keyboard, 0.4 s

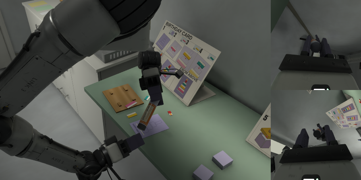R 5 629 537, 86 -9 51, -25 79 56, 50. L 75 560 659, 13 35 -93, -21 -90 -37, 29. Base. Camera 825, 0 62 79, 100 0 0

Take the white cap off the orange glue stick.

R> d14 r13 w25 L> x28
